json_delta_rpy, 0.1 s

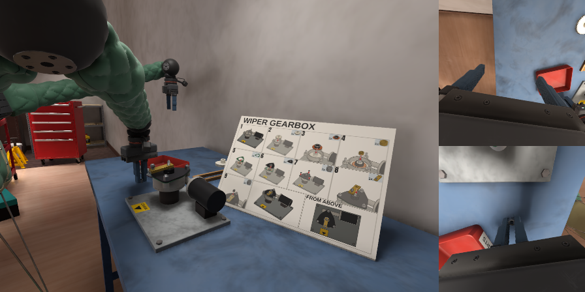R 592 -147 898, 0 0 -100, -93 -37 0, 12. L 809 276 1123, 0 0 -100, 0 -100 0, 110. Camera 518 -903 1183, 44 87 -22, 90 -44 3

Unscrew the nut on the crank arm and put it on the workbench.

{"right": {"position": {"x": 0.3, "y": -0.7, "z": -4.4}, "rotation": {"roll": -0.1, "pitch": 0.3, "yaw": -0.3}, "grip": 0.07}, "left": {"position": {"x": 0.1, "y": -0.2, "z": 0.0}}}
